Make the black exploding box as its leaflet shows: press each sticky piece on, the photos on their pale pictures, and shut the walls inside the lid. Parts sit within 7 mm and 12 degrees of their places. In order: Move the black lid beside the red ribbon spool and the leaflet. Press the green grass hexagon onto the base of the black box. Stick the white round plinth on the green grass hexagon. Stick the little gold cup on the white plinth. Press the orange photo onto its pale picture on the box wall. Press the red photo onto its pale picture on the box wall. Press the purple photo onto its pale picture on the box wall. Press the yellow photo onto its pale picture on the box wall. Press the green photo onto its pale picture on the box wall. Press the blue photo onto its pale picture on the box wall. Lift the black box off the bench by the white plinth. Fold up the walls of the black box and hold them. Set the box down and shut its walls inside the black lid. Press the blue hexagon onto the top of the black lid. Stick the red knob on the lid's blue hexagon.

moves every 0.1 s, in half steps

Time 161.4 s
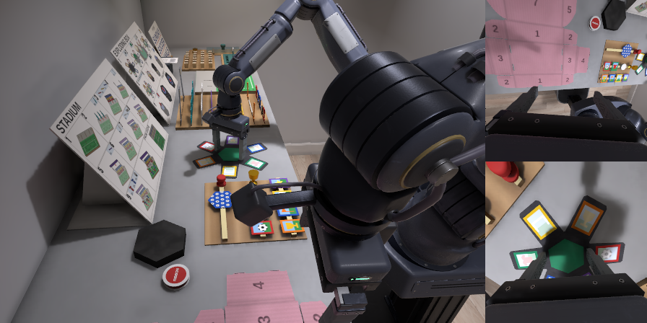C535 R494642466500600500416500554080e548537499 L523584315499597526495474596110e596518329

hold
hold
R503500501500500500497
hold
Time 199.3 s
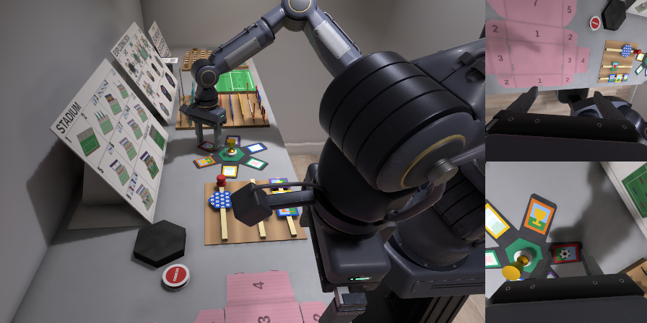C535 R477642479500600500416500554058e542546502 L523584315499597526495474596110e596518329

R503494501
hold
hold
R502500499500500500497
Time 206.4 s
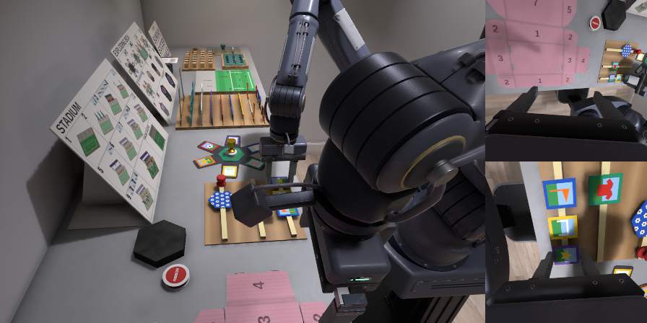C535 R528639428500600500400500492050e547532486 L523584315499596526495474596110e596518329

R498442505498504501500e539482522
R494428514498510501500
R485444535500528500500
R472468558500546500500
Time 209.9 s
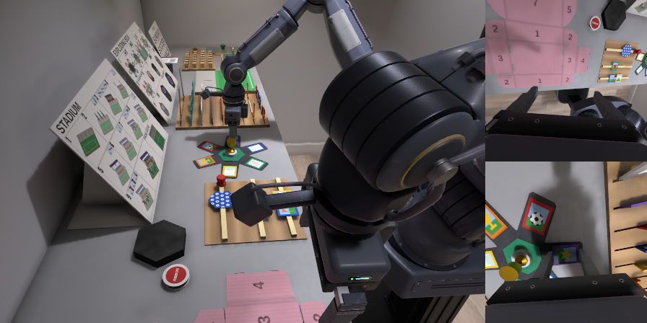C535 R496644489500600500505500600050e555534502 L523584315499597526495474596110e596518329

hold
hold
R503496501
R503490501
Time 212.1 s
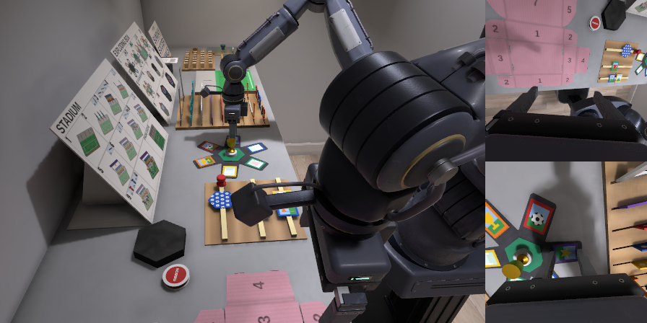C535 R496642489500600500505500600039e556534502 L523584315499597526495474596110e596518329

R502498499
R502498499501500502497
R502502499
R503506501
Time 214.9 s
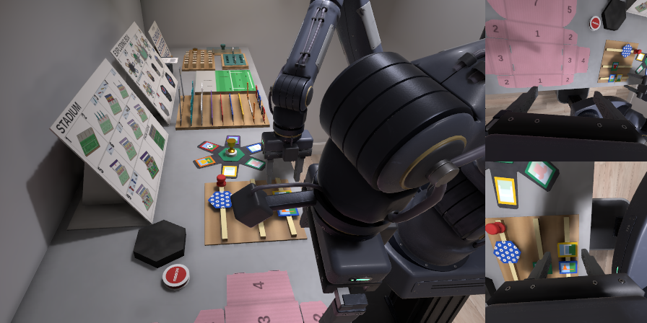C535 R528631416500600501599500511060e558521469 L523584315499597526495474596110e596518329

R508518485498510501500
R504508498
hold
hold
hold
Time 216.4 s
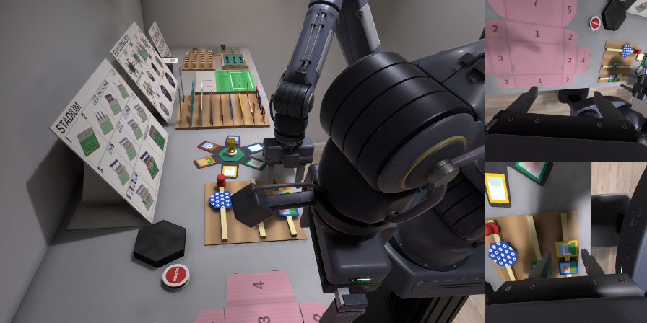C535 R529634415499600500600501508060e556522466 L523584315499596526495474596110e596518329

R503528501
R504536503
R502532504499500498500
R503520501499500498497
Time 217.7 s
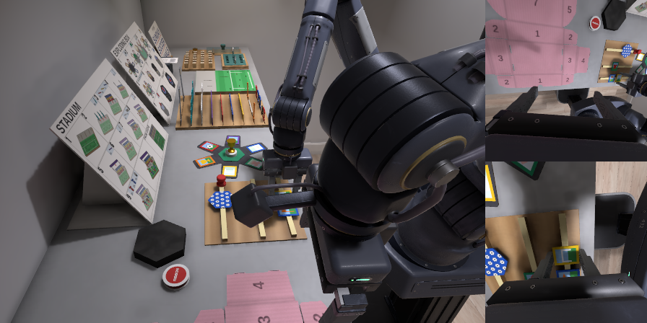C535 R529641415500600500600500508050e551524462 L523584315499596526495474596110e596518329

R503496501
R503482501500500500497
R501464502
R497442504500496500500
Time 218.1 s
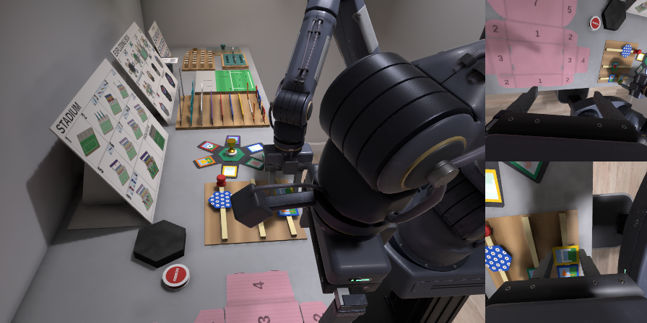C535 R529636415500600500600500508050e553523464 L523584315499596526495474596110e596518329

R491430509500490500500
R478444523500472500500
R462466538500452500500e501504545
R443486555500430500500
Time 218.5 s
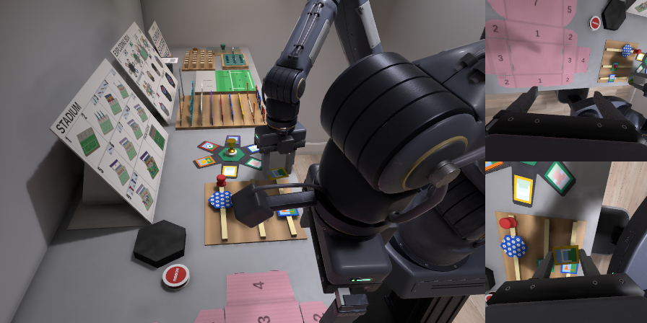C535 R523626420500600500595500533050e558521472 L523584315499596526495474596110e596518329

R429496567500416500500
R423500572500406500500
R423500572500404500500
R425500572500406500500
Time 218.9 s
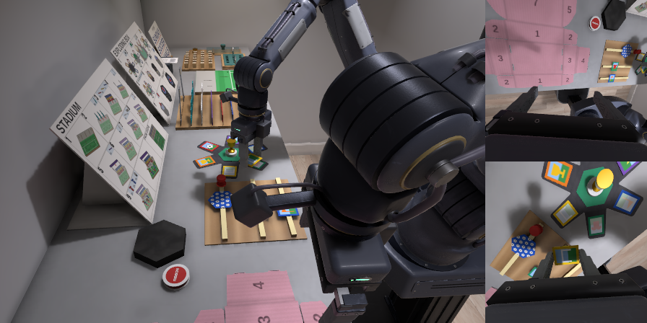C535 R506626435500600500554500584050e554525481 L523584315499596526495474596110e596518329

R428504570500410500500
R441522556500426500500
R458540540501446502500e466536525
R478550523501468502500
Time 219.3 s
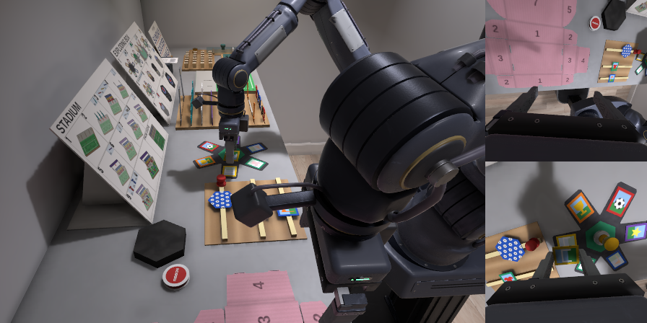C535 R495632446500600500509500600050e547532488 L523584315499596526495474596110e596518329

R492550511500486500500
R499534503
R501516502
hold
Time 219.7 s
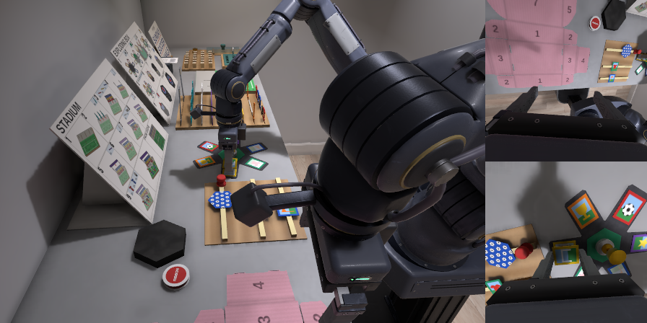C535 R494638447501600500506500600050e543536489 L523584315499597526495474596110e596518329

hold
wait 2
R500506500
R500512500
R499522498499498503500
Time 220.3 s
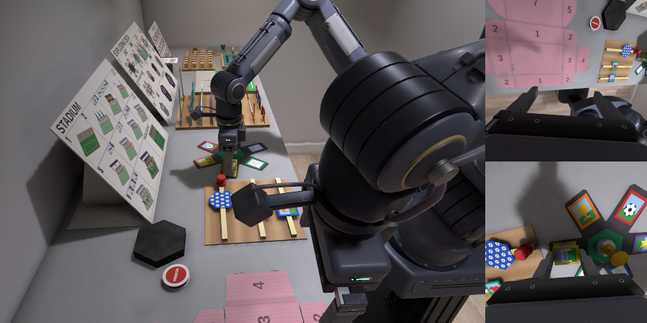C535 R494640447501600500506500600050e543536489 L523584315499596526495474596110e596518329

R501524497
R501518497
R502510499500500500508
hold
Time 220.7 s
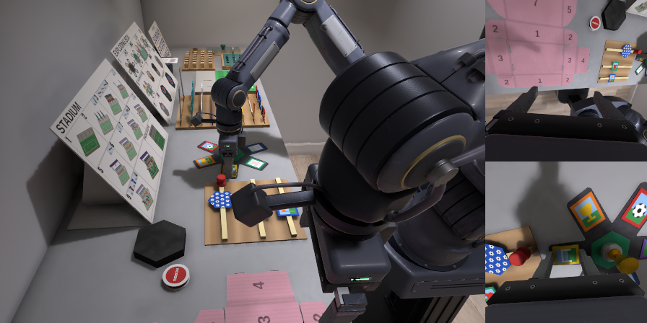C535 R494644446500600500505500600050e541538488 L523584315499596526495474596110e596518329

hold
hold
hold
hold
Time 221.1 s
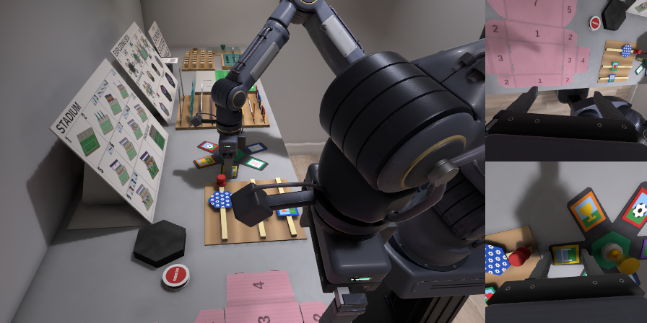C535 R494644446500600500505500600058e541538488 L523584315499596526495474596110e596518329

R501496502
R501492502
R501486502
hold
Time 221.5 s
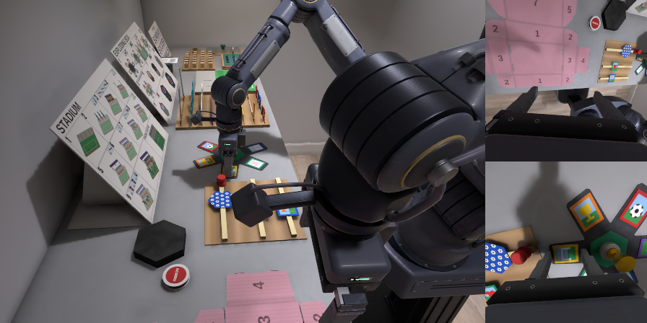C535 R494642446499600500505500600058e541537488 L523584315499596526495474596110e596518329

hold
hold
R502498499500500500497
hold
hold
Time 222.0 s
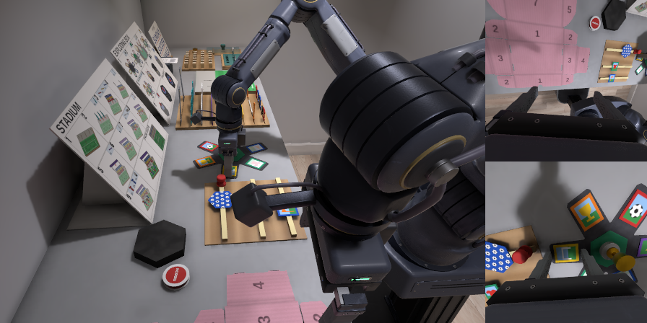C535 R494642446500600500505500600058e542537488 L523584315499596526495474596110e596518329

hold
hold
R503500501500500500497
hold
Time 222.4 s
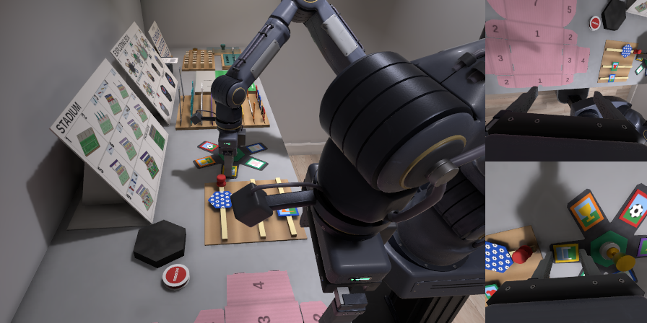C535 R494642446500600500505500600052e542537488 L523584315499596526495474596110e596518329

R501500502500500500497
hold
R501498502500500500497
R503498501
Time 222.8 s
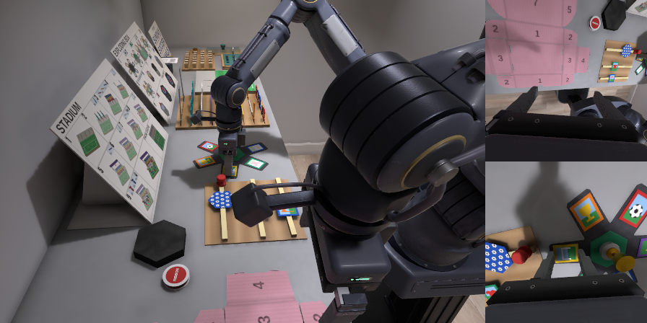C535 R494642446500600500505500600046e542537488 L523584315499596526495474596110e596518329

R503498501500500500497
hold
R501500502500500500497
hold
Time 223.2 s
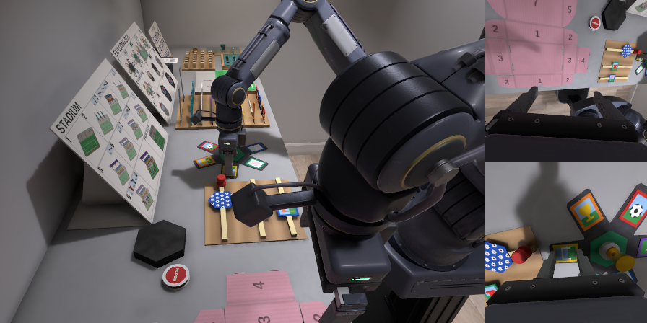C535 R494642446500600500505500600040e542537488 L523584315499596526495474596110e596518329

R503498501500500500497
R502500499
R502506499
R501512502
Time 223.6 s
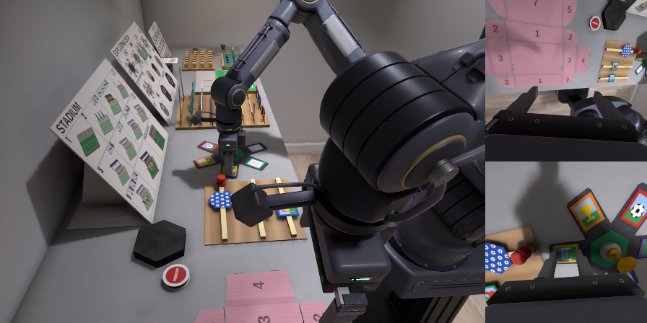C535 R494643446500600500505500600037e541537488 L523584315499596526495474596110e596518329

R501512502
R503508501
R503508501
hold
hold
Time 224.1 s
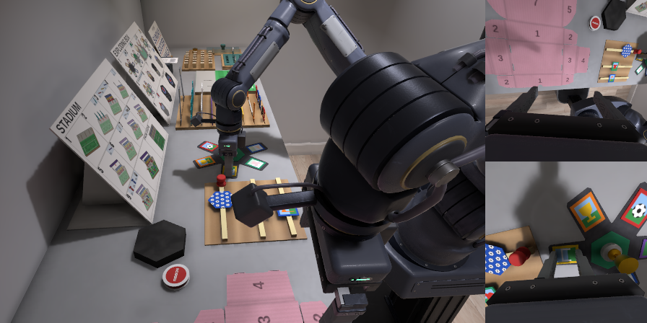C535 R494644446500600500505500600037e541538488 L523584315499596526495474596110e596518329

R503492501
R502472499
R503438496498502501500
R505414493501508502500
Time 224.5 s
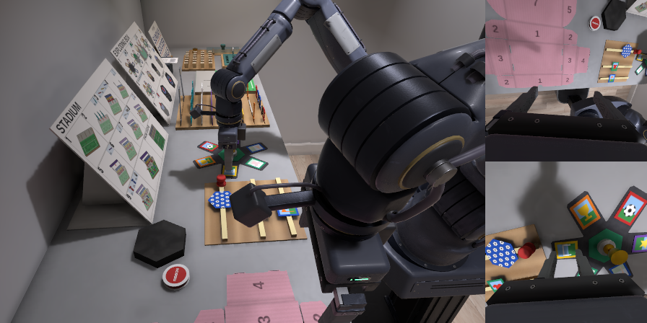C535 R494635446500600500506500600037e544535488 L523584315499596526495474596110e596518329

R512424476500524500500
R520450453500542500522
R531478430500562500500e501486463
R540490409500582500500
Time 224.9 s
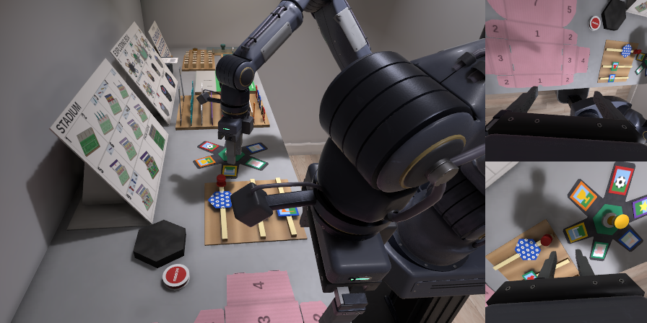C535 R499626434499600500541500591037e548530483 L523584315499597526495474596110e596518329

R542498401500590500500
R543500398498594501500
R544500395498596501500
R544502400498592501500
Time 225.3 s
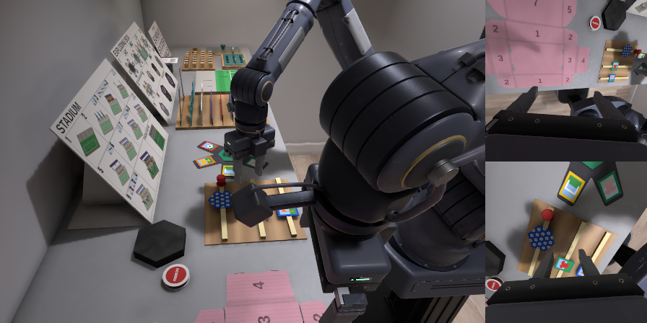C535 R508626412499600501589500546056e548527468 L523584315499597526495474596110e596518329

R536514418498578501500
R528528438497560499500e489508445
R517530464499538498500e486512465
R509524482500520500500
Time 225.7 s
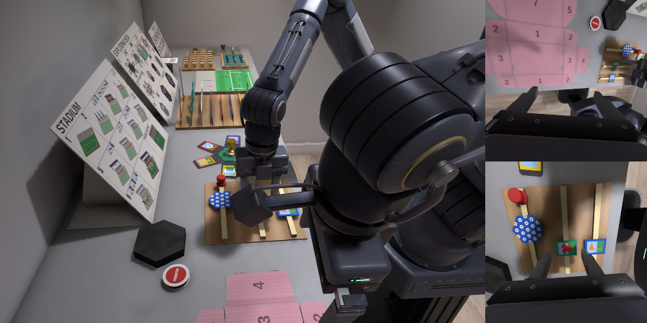C535 R512632401500600500600500510059e546528456 L523584315499596526495474596110e596518329

R504512495
hold
R503498501498500501500
hold
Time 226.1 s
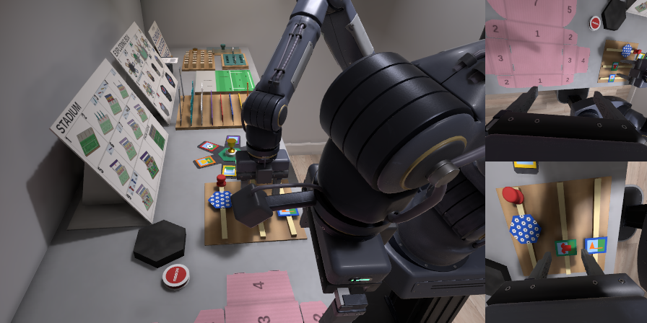C535 R513633400499600500600501508059e546528455 L523584315499596526495474596110e596518329

hold
R502506504
R502516504
R501530502
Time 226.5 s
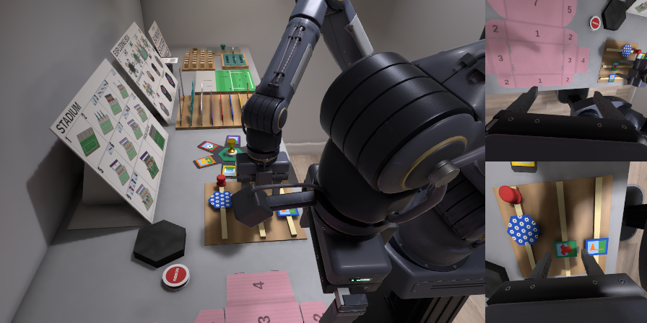C535 R513635400500600500600500508059e545529454 L523584315499596526495474596110e596518329

R501538502
R501532502499502498500
R501520502499502498497
R501510502500500500500
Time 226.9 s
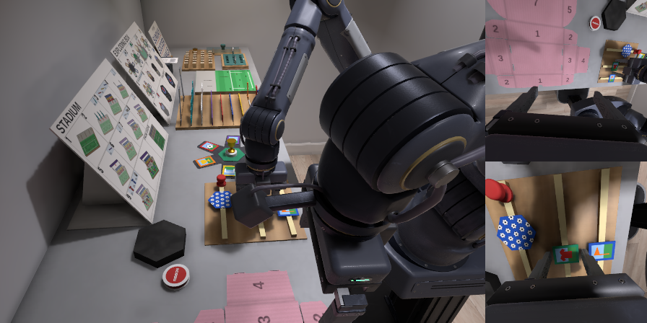C535 R513641400501600500600499507059e543531452 L523584315499596526495474596110e596518329

hold
R501498502500500500497
R501498502500500500497
hold
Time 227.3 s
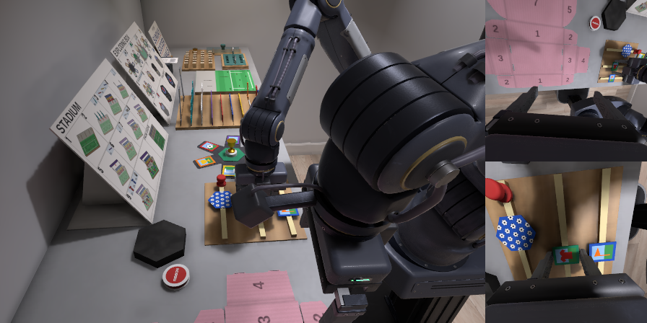C535 R513641400500600500600500508053e542531452 L523584315499596526495474596110e596518329

R503498501500500500497
hold
R501498502500500500497
hold
R501496502500500500497
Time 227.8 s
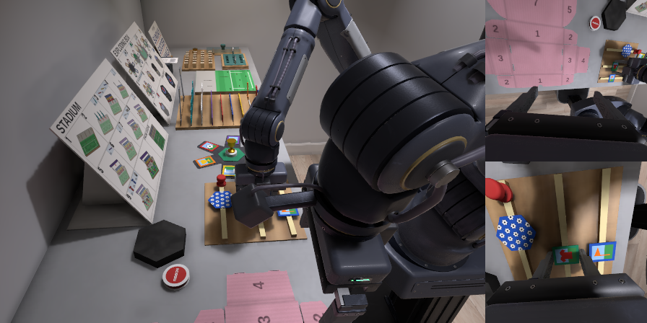C535 R513641400501600500600499508050e542532451 L523584315499596526495474596110e596518329

R503482501
R504464503498500501497
R503442505498496501500
R501430511500488500500
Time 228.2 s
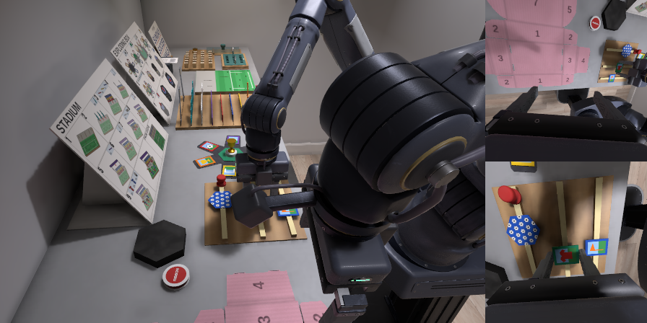C535 R513633401500600500600500510050e545529454 L523584315499596526495474596110e596518329

R501442524500472500500
R503466539500452500500e507492548
R500488556500432500500e501498558
R500496568500416500500e504500563
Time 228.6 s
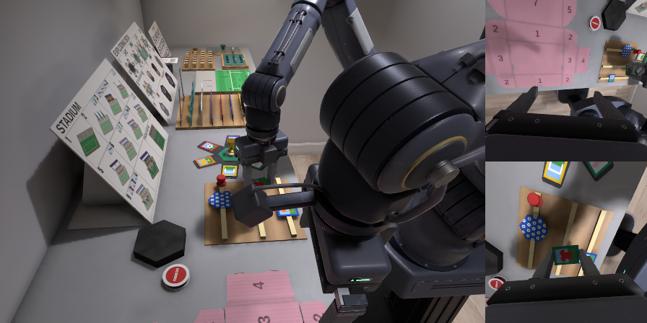C535 R513626409500600500589500547050e548526464 L523584315499596526495474596110e596518329

R502498576500406500500e508500566
R503498578500402500500e512502566
R504500575500404500500e515502562
R504500575500404500500e518504560
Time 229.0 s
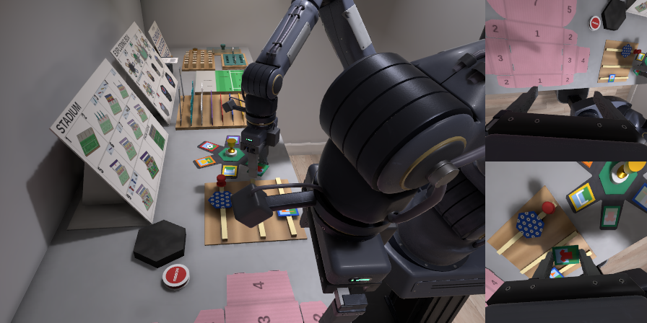C535 R513626425500600500538500593050e551526478 L523584315499596526495474596110e596518329

R502498576500402500500
R502500576500404500500
R502500576501404502500
R502498576501404502500
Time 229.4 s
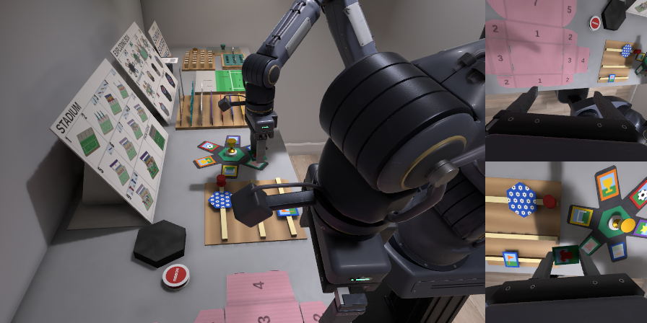C535 R513626441500600500470500595050e557526489 L523584315499596526495474596110e596518329

R502498572502406499500
R502504569502410499500
R502520555500426500500
R502538542500446500500e494518528
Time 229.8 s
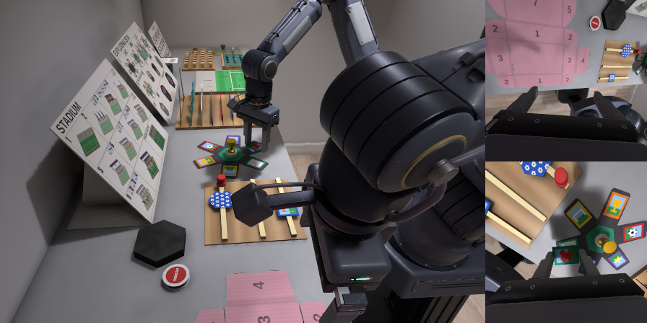C535 R513629454500600500422500563050e562527497 L523584315499596526495474596110e596518329

R502550526500468500500e475524520
R502554512500484500500e468524512
R502534504
R503516501
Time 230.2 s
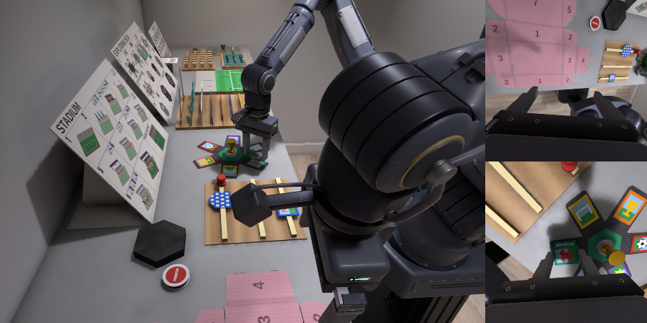C535 R513638456501600500416501554050e557531500 L523584315499597526495474596110e596518329

R502502499
hold
hold
hold
R503506501
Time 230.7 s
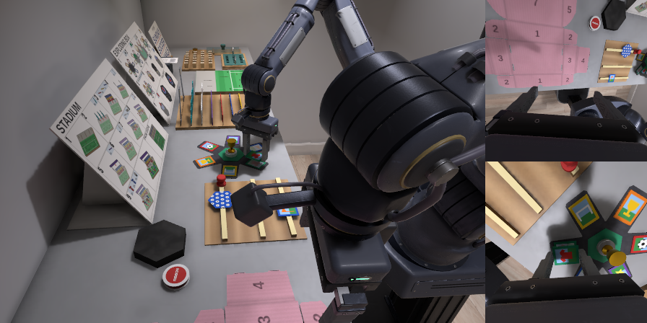C535 R513638456500600500416500554050e557531500 L523584315499597526495474596110e596518329

R503514501
R502522499501498502500
R502524499
R504518498
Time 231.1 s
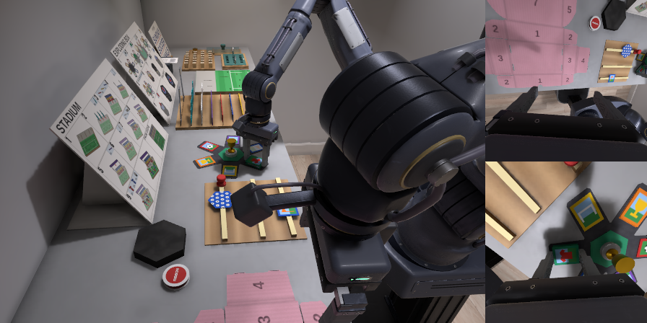C535 R513643456500600500415500553050e554533500 L523584315499597526495474596110e596518329

R503508501500500500508
hold
hold
hold
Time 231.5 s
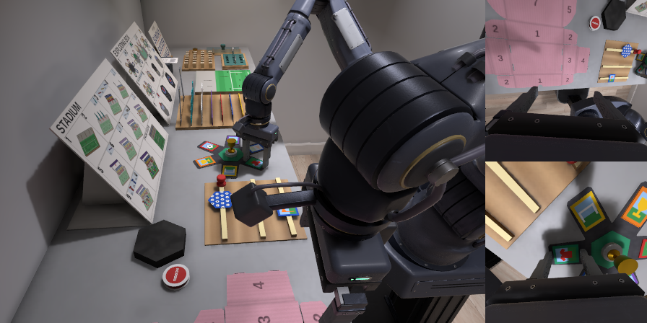C535 R513644456500600500415500553058e553534500 L523584315499597526495474596110e596518329

hold
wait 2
R502494499
R502488499500500500497
R503488501
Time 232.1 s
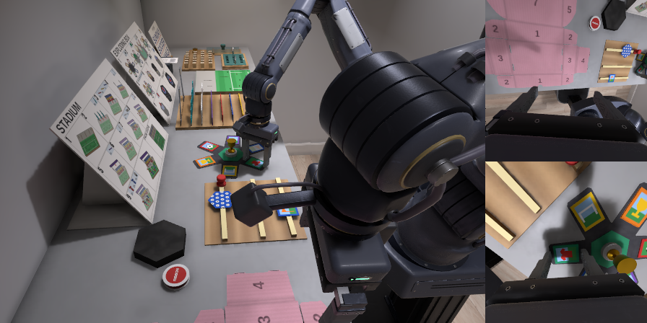C535 R513643456500600500415500553058e554533499 L523584315499597526495474596110e596518329

R501494502
hold
R501500502500500500497
hold
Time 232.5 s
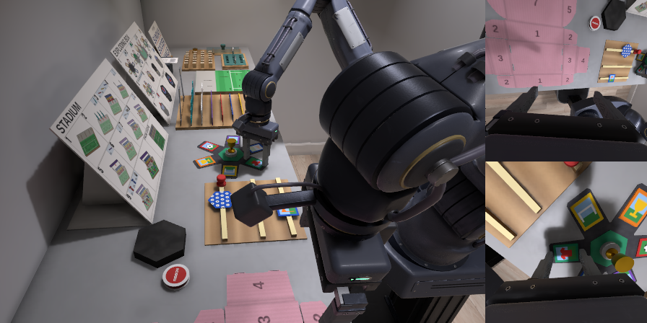C535 R513642456500600500415500553052e555533499 L523584315499597526495474596110e596518329

R503500501500500500497
hold
R502498499500500500497
hold
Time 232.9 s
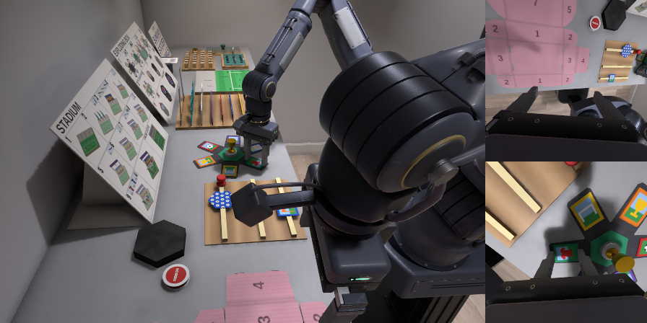C535 R513642456500600500415500553046e554533499 L523584315499597526495474596110e596518329

R501498502500500500497
hold
R501500502500500500497
R502500499
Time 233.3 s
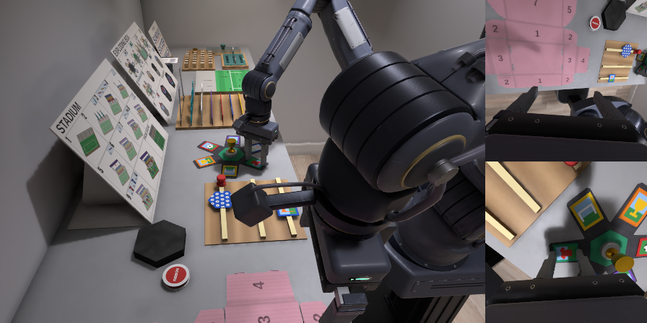C535 R513642456500600500415500553040e555533500 L523584315499597526495474596110e596518329

R502500499500500500496
R502504499
R501508502
R501512502
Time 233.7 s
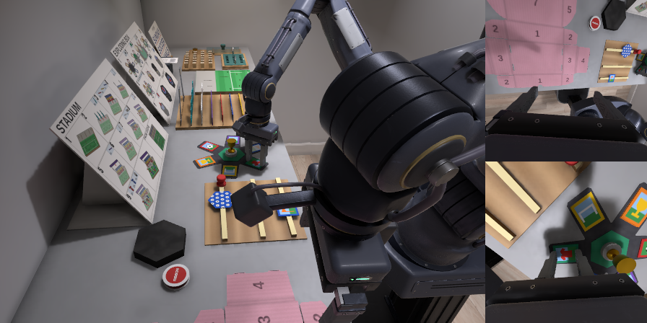C535 R513643456500600500415500553036e554533499 L523584315499597526495474596110e596518329

R503510501
R502508499
hold
hold
R502492499
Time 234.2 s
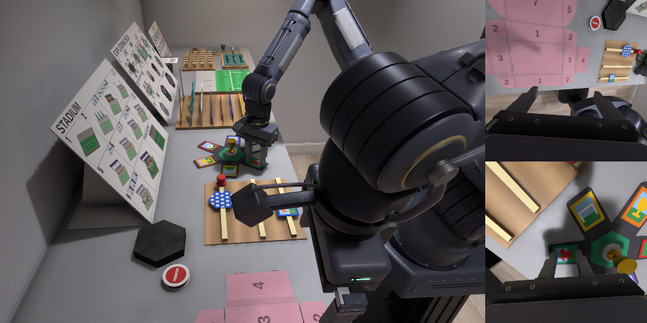C535 R513644456500600501415500553036e553534499 L523584315499596526495474596110e595518329

R502472499
R503438496
R506416490499496503500
R514428470500490500500
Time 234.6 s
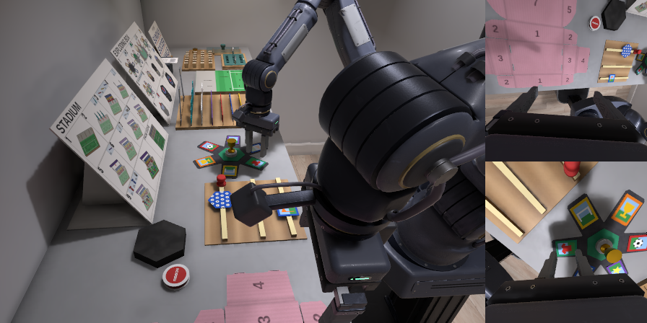C535 R514633455499600500415499552036e561529499 L523584315499597526495474596110e596518329

R519452447500482500523
R527476418500472500500
R533492396500464500500e454512472
R538500383500460500500e435520462
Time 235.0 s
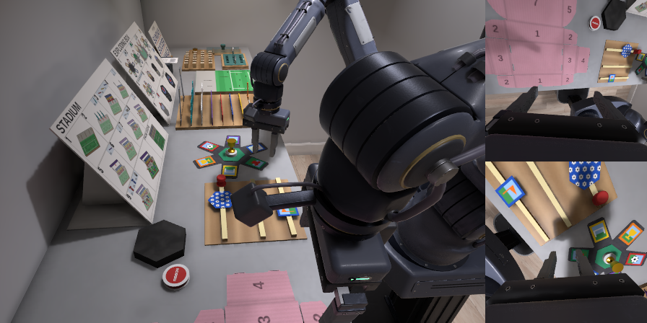C535 R519626439500600500407499536045e558528494 L523584315499597526495474596110e596518329

R540500379500460500500
R541500376500458500500
R538502383499460498500
R533514396499466498500
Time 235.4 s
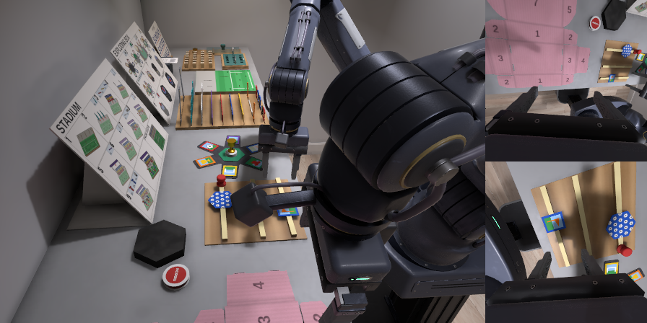C535 R527627414500600501400500506059e544532481 L523584315499597526495474596110e596518329

R525524423498474501500
R518528452498482501500
R509524475498490501500
R504516491
